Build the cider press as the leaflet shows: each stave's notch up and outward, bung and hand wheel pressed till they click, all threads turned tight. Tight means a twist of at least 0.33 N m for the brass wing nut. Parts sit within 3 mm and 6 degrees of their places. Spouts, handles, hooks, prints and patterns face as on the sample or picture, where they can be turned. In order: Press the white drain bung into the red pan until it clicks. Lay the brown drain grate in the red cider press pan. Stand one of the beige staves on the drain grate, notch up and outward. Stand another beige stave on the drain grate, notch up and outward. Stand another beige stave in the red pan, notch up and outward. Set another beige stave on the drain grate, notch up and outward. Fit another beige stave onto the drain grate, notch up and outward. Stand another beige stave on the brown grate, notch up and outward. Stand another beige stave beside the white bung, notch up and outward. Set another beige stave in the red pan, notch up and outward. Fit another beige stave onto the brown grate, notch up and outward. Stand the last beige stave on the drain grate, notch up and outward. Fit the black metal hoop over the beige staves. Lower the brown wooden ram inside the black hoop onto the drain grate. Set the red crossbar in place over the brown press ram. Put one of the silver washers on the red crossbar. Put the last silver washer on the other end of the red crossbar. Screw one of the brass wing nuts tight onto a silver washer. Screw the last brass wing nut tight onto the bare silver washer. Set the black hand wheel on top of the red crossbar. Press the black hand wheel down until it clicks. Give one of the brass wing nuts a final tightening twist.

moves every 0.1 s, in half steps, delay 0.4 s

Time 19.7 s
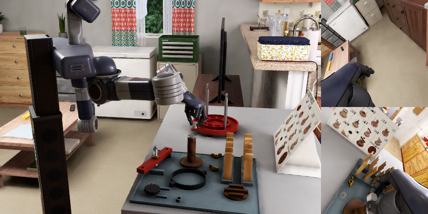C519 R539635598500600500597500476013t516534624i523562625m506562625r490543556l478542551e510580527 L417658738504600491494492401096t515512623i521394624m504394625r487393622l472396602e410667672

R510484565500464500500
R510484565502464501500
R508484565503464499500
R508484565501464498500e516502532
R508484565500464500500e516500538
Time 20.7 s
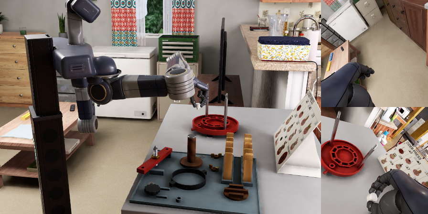C519 R545627635500600500590500543013t516534624i523562625m506562625r490543556l478542551e520580544 L417658738504600491494492401096t515512623i521394624m504394625r487393622l472396602e410667672

R508484565503464499500
R509486563501462498500
R509490563500462500500
R508496558500464500500
R508506554503464499500e504516548
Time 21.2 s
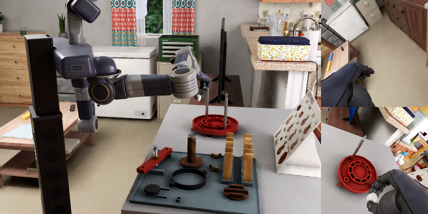C519 R548623653499600500570500571013t516534624i523562625m506562625r490543556l478542551e524583556 L417658738504600491494492401096t515512623i521394624m504394625r487393622l472396602e410667673

R505518549503464499500
R506532541501464498500
R506544536500464500500
R504558529500464500500
R502572522501464498500
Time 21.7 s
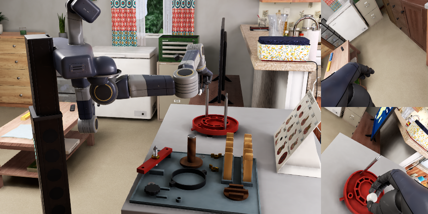C519 R551622670499600500541500591013t516534624i523562625m506562625r490543556l478542551e527587571 L417658738504600491494492401096t515512623i521394624m504394625r487393622l472396602e410667673

R501586515501464498500
R499594508502464501500e489550530
R499596502502468501500e488546527
R500590500501472498500e485542529
R499568497501480498500
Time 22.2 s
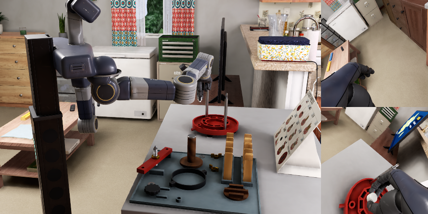C519 R553636680499600500508500600013t516534624i523562625m506562625r490543556l478542551e526598583 L417658738504600491494492401096t515512623i521394624m504394625r487393622l472396602e410667672

R497546497501486498500
R499522497
R499504497500498500500
hold
hold
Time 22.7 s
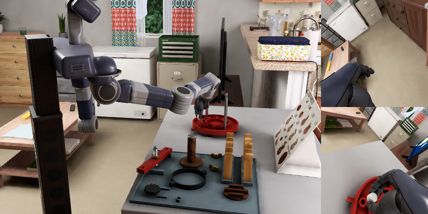C519 R553660682499600500481500598013t516534624i523562625m506562625r490543556l478542551e522610590 L417658738504600491494492401096t515512623i521394624m504394625r487393622l472396602e410667673

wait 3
R500498496
hold
hold
Rt500519493i499490497
hold
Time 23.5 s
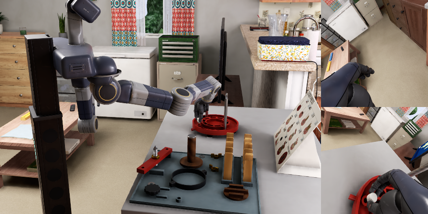C519 R553663682499600500478500597013t516534624i523562625m506562625r490543556l478542551e522611591 L417658738504600491494492401096t515512623i521394624m504394625r487393622l472396602e410667673

R497498497
R493500495501500498500
R494502493
R498502495501500498500
R499504497
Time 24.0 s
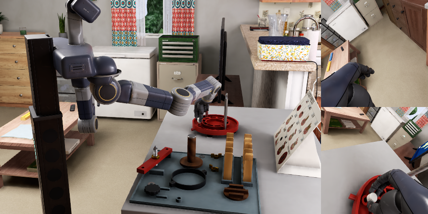C519 R553663681499600500478500597013t515534624i524562625m506562625r490543556l478542551e522611591 L417658738504600491494492401096t515512623i521394624m504394625r487393622l472396602e410667673

R498508499
R496510499
R496510499
R499508497
hold
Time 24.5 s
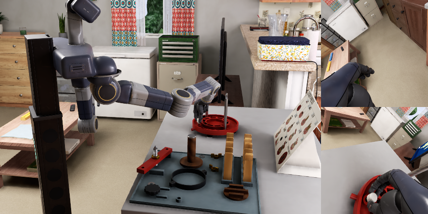C519 R552663681500600501478499597013t515534624i524562625m506562625r490543556l478542551e522612589 L417658738504600491494492401096t515512623i521394624m504394625r487393622l472396602e410667673

hold
R499506497t503523491i498488496m499488495
R498510499t504532485i497483494m499483493
R496512499t505534484i497483493m499483492
R497514497t505534483i496483493m499483492
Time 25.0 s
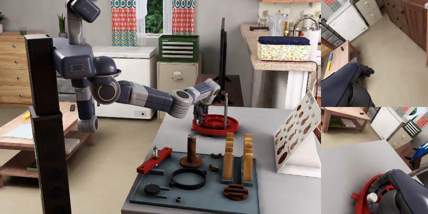C519 R552666681500600501478499597013t515534624i524562625m506562625r490543556l478542551e521613590 L417658738504600491494492401096t515512623i521394624m504394625r487393622l472396602e410667673

hold
hold
hold
R499516497t505533484i498481493
R500520496
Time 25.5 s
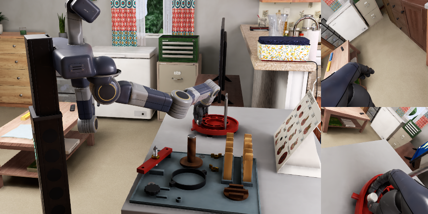C519 R552667681501600501478499597011t515535624i524561625m505561625r490543556l478542551e521614590 L417658738504600491494492401096t515512623i521394624m504394625r487393622l472396602e410667673

R500524496
R500528496
Rt505534483i497482493
R499524497
hold
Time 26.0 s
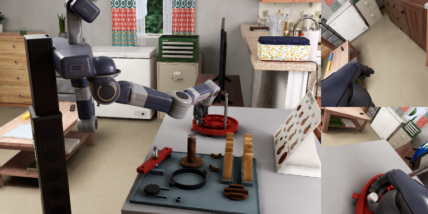C519 R552667681501600501478499597011t515535624i524562625m504561625r490543556l478542551e521614590 L417658738504600491494492401096t515512623i521394624m504394625r487393622l472396602e410667672

hold
R497524497
R497528497
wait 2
R497520497
R497512497
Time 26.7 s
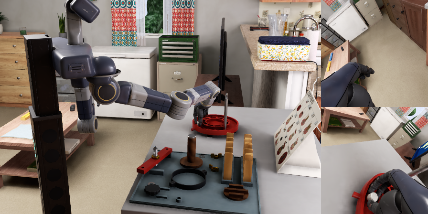C519 R552668681501600502478498598011t515535624i525561625m504561624r490543556l478542551e521615590 L417658738504600491494492401096t515512623i521394624m504394625r487393622l472396602e410667673

R497504497
R497498497t503526488i497487495m501487494
R497496497t501509497i499495499m501496498
R497494497t500499500i500501500m500501500
Rt500498500i500502500m499502500
R497492497t500497500i500503500m499502500
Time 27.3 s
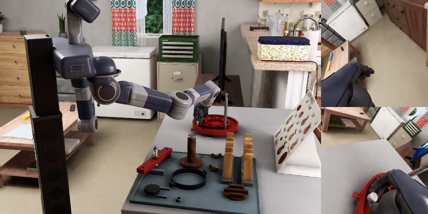C519 R552668681500600501478499597011t515535624i525561625m504561625r490543556l478542551e521615590 L417658738504600491494492401096t515512623i521394624m504394625r487393622l472396602e410667673

R497488497t500497500i500503500m500503500
R497482497t500492500i499506500m501507500r500498504l500499504e505486498
R498478499i499504500m502507500r500499504l500499503
R500474500m502504500r500498507l501498506
R498484499m501500500l500499503
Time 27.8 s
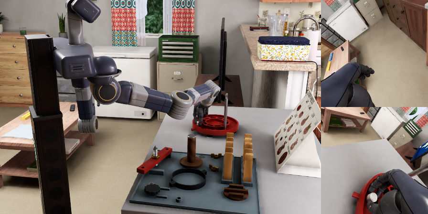C519 R552667681500600501478500597017t515532624i525564625m504564625r490543556l478542551e521614590 L417658738504600491494492401096t515512623i521394624m504394625r487393622l472396602e410667673

R499494497m501498500r500500504l500500503
Rt500500501r500500502l500500502
Rr500500502
R499496497
R498480493r500500502l501500501
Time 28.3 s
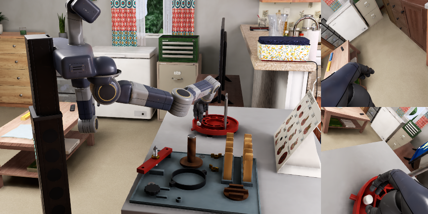C519 R552662681500600501478500597030t515525624i524569625m506571625r490541562l478540556e522611589 L417658738504600491494492401096t515512623i521394624m504394625r487393622l472396602e411667673

R499462485500502500500
R504450459502504501500
R507448430502506501500i500499500
R510456410502508501500e510488410
R511468402502508501500t500501500m500499500
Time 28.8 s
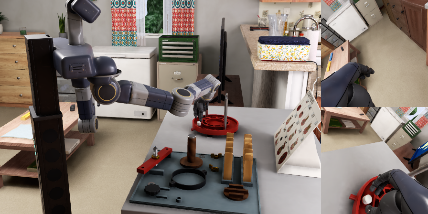C519 R552659680500600501478499598029t515525625i524569625m506569625r490541566l479539559e523611588 L417658738504600491494492401096t515512623i521394624m504394625r487393622l472396602e411667673

R512480398502508501500
R511486395502508501500t500502500
R511490395499508502500t500501500i500499500m500499500e482508417
R513492396501508503500t500502500e478506421
R513492396502508501500t500501500m500499500e473508424
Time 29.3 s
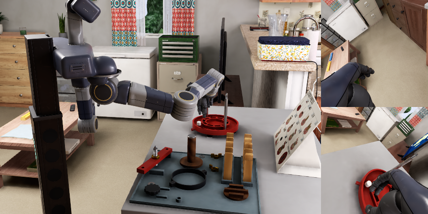C519 R555649662501600502484498599029t515525625i524568625m506569625r490541566l479540559e525608568 L417658738504600491494492401096t515512623i521394624m504394625r487393622l472396602e410667673

R510490397502508501500t500502500e469508429
R510490397500508500500t500500499i500499500m500499500e467506434
R512492398500508500500t500501500e465506440
R511492395502510501500t499500500m500499500e463506444
R510492397502508501500t499500500e462504448
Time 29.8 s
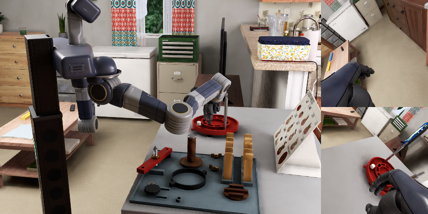C519 R559646631500600504492496600025t515527625i524567625m506567625r490541566l479540559e519611545 L417658738504600491494492401096t515512623i521394624m504394625r487393622l472396602e410667673

R512492398502508501500i500499500m500499500e463502455
R513492396500508500500t500501500i499500500e466500460
R510490397500508500500t501506499i499498500m500498500r500500499e467496462
R510490397502510501500t501500500i499500500m500501500r500499500e469496467
R512490398502510501500t501504499i500497499m500498499r500500499e474496473
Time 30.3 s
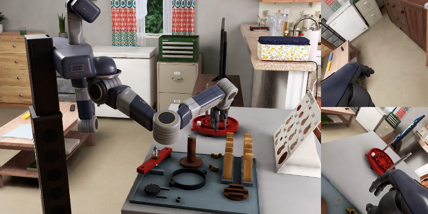C519 R562644602501600506500494600023t515528624i524566625m506566625r490541566l479540559e508613528 L417658738504600491494492401096t515512623i521394624m504394625r487393622l472396602e410667673

R512492398500508500500t500499500i501500500m500499500r500499500e475492476
R510492397500508500500t500504499i500498499m500497499r500500499e479488477
R510490397502508501500t499499501i500499501m500499501r500500501e482486480
R510490397502508501500t500503500i500499500m500499500r500501500e488482485
R512494398500508500500t500498501m500500501r500500501
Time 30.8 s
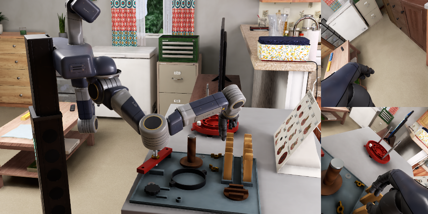C519 R566642574501600508509492599018t515531624i523564625m506565625r490540566l479540559e499613517 L417658738504600491494492401096t515512623i521394624m504394625r487393622l472396602e410667672

R511508400500510500500
R511526406500508500500
R507552424500506500500
R504576448501504498500e504518506
R502588473e501526509
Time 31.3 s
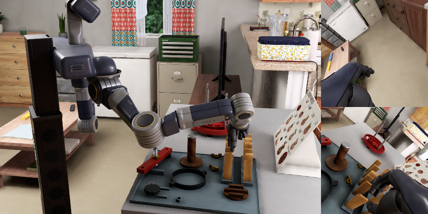C519 R569640546501600509517491598016t515532624i524563625m506563625r490540566l479540559e494609513 L417658738504600491494492401096t515512623i521394624m504394625r487393622l472396602e410667673

R500586489498502499500e502530511
R499566497
R497544501
R497520501
hold
